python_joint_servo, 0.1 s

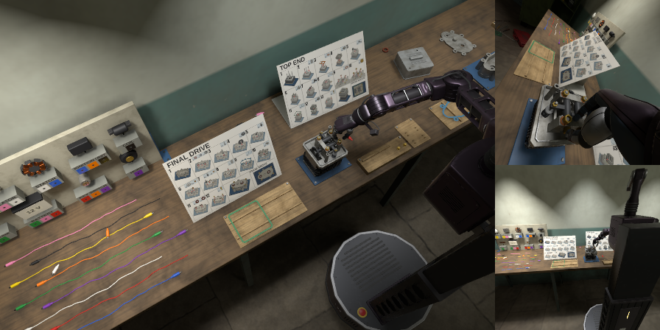R joints 72 25 -93 99 58 -48 24, 479 62 193, 0 0 -100, 53 85 -1, 8, tips 13 25 104, 13 54 105, 5 37 60, -8 34 54, -18 33 47. Torso joints 797. Base. Camera -44 699 1407, 44 -20 -88, -49 -87 -5
arm.servo_j([1.262, 0.440, -1.631, 1.729, 1.014, -0.829, 0.418])
arm.gripper.move(0.008)
arm.move_thumb(0.013, 0.025, 0.104)
arm.move_index(0.013, 0.054, 0.105)
arm.move_middle(0.005, 0.037, 0.060)
arm.move_ring(-0.008, 0.034, 0.054)
arm.move_little(-0.018, 0.033, 0.047)
torso.move(0.797)
base.move(0.000, 0.000, 0.000)

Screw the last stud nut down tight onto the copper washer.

arm.servo_j([1.257, 0.391, -1.625, 1.709, 0.992, -0.848, 0.448])
arm.gripper.move(0.007)
arm.move_thumb(0.013, 0.026, 0.104)
arm.move_index(0.013, 0.053, 0.105)
arm.move_middle(0.005, 0.036, 0.061)
arm.move_ring(-0.008, 0.034, 0.055)
arm.move_little(-0.018, 0.033, 0.049)
